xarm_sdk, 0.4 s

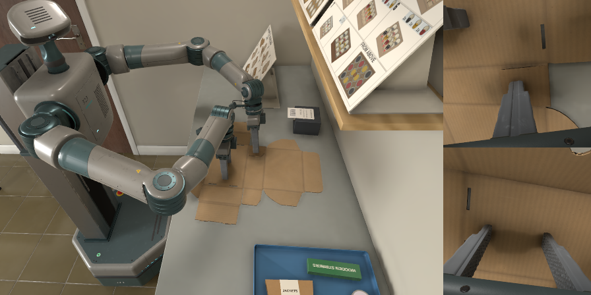R 610 -108 15, 2 0 -100, 13 99 0, 79. L 734 -13 23, 7 -27 -96, 15 95 -26, 0. Base. Camera 644 -861 845, -5 72 -69, 100 2 -5
right.set_servo_cartesian([609.7, -107.7, 14.9, 180.0, 1.1, 172.6])
right.set_gripper_position(524)
left.set_servo_cartesian([733.7, -13.3, 23.3, -164.9, 6.0, 172.9])
left.set_gripper_position(0)
base.move(0.0, 0.0, 0.0)

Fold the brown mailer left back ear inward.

right.set_servo_cartesian([608.2, -109.3, 1.9, 180.1, 1.1, 173.1])
right.set_gripper_position(525)
left.set_servo_cartesian([736.2, 0.9, 79.5, -167.4, 5.8, 172.7])
